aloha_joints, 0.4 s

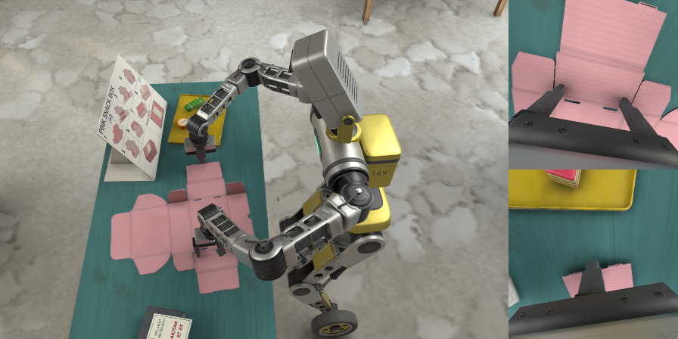R joints 79 43 -93 90 78 -82 134, 483 -237 23, 1 -8 -100, -100 -6 -1, 0. L joints 92 34 -114 95 -90 67 -25, 453 151 15, 0 1 -100, 100 7 0, 101. Torso joints 379. Base. Camera 386 942 1422, -5 -62 -78, -100 10 -1
[1.613, 0.588, -1.998, 1.657, -1.570, 1.172, -0.441, 0.92, 1.375, 0.758, -1.624, 1.563, 1.362, -1.438, 2.343, 0.00, 0.379, 0.000, 0.000, 0.000]

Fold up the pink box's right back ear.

[1.587, 0.579, -2.008, 1.643, -1.587, 1.141, -0.442, 0.92, 1.393, 0.747, -1.603, 1.575, 1.390, -1.462, 2.349, 0.00, 0.378, 0.000, 0.000, 0.000]
